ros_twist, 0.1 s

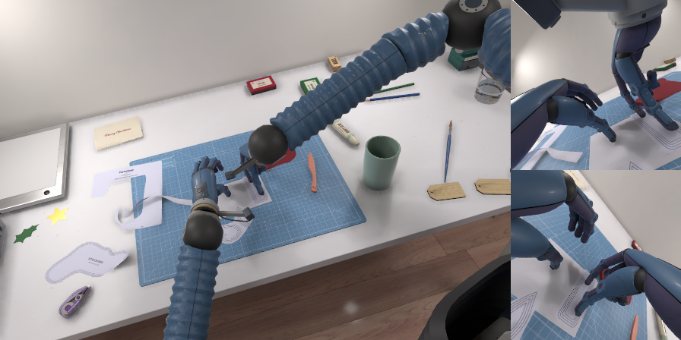R 748 170 18, -2 0 -100, 98 -17 -2, 22, tips 14 1 143, 23 52 142, 5 24 84, -9 23 72. L 778 250 39, 50 -49 -71, -77 12 -62, 55, tips 15 -6 144, 23 -76 142, 6 -77 142, -10 -77 137. Camera 102 472 850, 60 -29 -74, -52 -85 -9

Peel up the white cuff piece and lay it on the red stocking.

right_twist: {linear: {x: -0.003, y: -0.002, z: -0.033}, angular: {x: 0.00, y: 0.00, z: 0.00}}
right_gripper: {position: 0.022}
right_thumb: {thumb_x: 0.000, thumb_y: 0.000, thumb_z: 0.000}
right_index: {index_x: 0.000, index_y: 0.000, index_z: 0.000}
right_middle: {middle_x: 0.000, middle_y: 0.000, middle_z: 0.000}
right_ring: {ring_x: 0.000, ring_y: 0.000, ring_z: 0.000}
left_twist: {linear: {x: 0.000, y: 0.000, z: 0.000}, angular: {x: 0.00, y: 0.00, z: 0.00}}
left_gripper: {position: 0.055}
left_thumb: {thumb_x: 0.000, thumb_y: 0.000, thumb_z: 0.000}
left_index: {index_x: 0.000, index_y: 0.000, index_z: 0.000}
left_middle: {middle_x: 0.000, middle_y: 0.000, middle_z: 0.000}
left_ring: {ring_x: 0.000, ring_y: 0.000, ring_z: 0.000}
